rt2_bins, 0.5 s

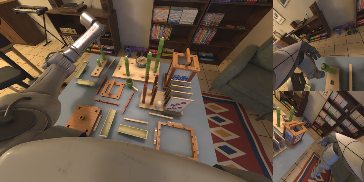R 472 -439 416, 0 0 -100, 99 17 0, 104, tips 9 -10 133, 25 112 135, 6 113 135, -11 113 131. L 821 490 174, 0 0 -100, -82 -57 0, 53, tips 13 -16 134, 25 -85 136, 6 -86 136, -11 -86 132. Base. Head 12 55. Camera 126 14 596, 56 12 -82, 21 -98 0

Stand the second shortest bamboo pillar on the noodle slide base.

0 128 128 128 128 128 128 0 128 128 128 128 128 128 128 128 128 128 128 128 128 127 118 129 126 130 142 129 123 128 128 131 128 128 131 128 128 131 128 128 128 128 128 128
